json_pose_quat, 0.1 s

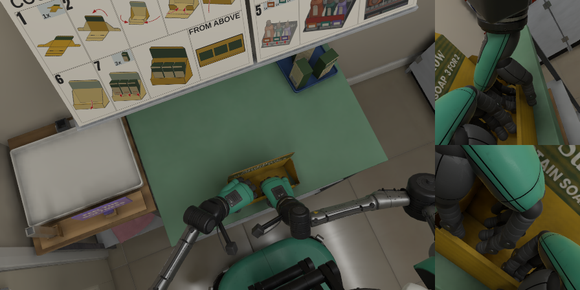R 396 -28 20, -1 -1 -100, 100 -5 -1, 3, tips 15 36 124, 22 54 125, 4 54 126, -12 54 121, -28 53 109. L 411 44 48, 4 -18 -98, -19 96 -18, 15, tips 13 -33 125, 21 -63 126, 4 -62 126, -13 -63 121, -27 -65 109. Base. Camera 327 168 1134, 24 -11 -97, -42 -91 0
{"right": {"position": [0.396, -0.028, 0.020], "rotation": [0.000, 0.726, 0.688, -0.007], "gripper": 0.003, "thumb": [0.015, 0.036, 0.124], "index": [0.022, 0.054, 0.125], "middle": [0.004, 0.054, 0.126], "ring": [-0.012, 0.054, 0.121], "little": [-0.028, 0.053, 0.109]}, "left": {"position": [0.411, 0.044, 0.048], "rotation": [0.009, -0.097, 0.991, -0.092], "gripper": 0.015, "thumb": [0.013, -0.033, 0.125], "index": [0.021, -0.063, 0.126], "middle": [0.004, -0.062, 0.126], "ring": [-0.013, -0.063, 0.121], "little": [-0.027, -0.065, 0.109]}, "base": [0.000, 0.000, 0.000]}

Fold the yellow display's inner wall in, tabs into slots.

{"right": {"rotation": [0.000, 0.726, 0.688, -0.006], "gripper": 0.000, "thumb": [0.016, 0.046, 0.121], "index": [0.021, 0.046, 0.122], "middle": [0.004, 0.052, 0.125], "ring": [-0.012, 0.052, 0.120]}, "left": {"position": [0.410, 0.044, 0.043], "rotation": [0.006, -0.098, 0.991, -0.091], "gripper": 0.018, "thumb": [0.017, -0.030, 0.126], "index": [0.021, -0.062, 0.126], "ring": [-0.013, -0.062, 0.121], "little": [-0.028, -0.065, 0.109]}}
